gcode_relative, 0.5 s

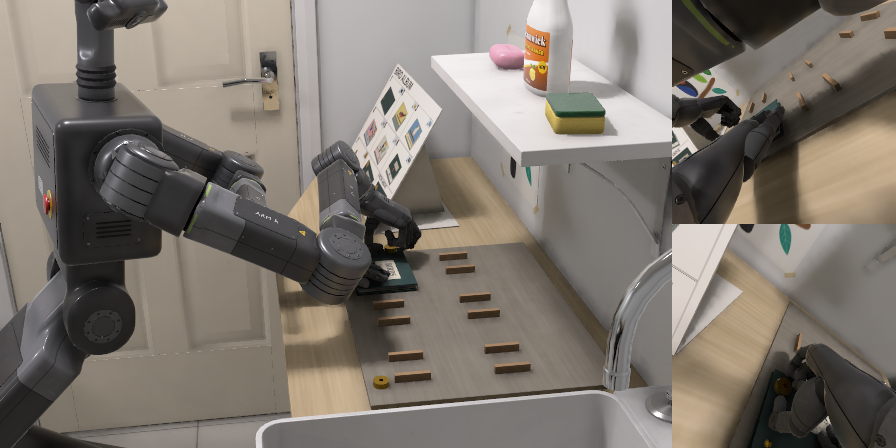R 542 -103 804, 0 0 -100, 91 -41 0, 18, tips 17 24 107, 17 70 107, 6 43 74, -10 40 66, -21 39 59. L 384 -179 769, 21 -5 -98, -95 20 -22, 30, tips 56 -104 74, 26 -144 97, 4 -153 102, -18 -144 97, -40 -123 85. Base. Camera -217 -1505 1560, 38 83 -40, 90 -43 -3

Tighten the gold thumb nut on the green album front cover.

T1 G91 G1 X2.1 Y0.9 Z1.6 A0.0 B0.1 C33.3 S18.4
T2 G91 G1 X0.2 Y0.4 Z0.0 A0.0 B0.0 C0.0 S14.5
T2 M100 (middle) 0.9 -0.5 0.3
T2 M100 (ring) 0.0 -1.6 -0.4
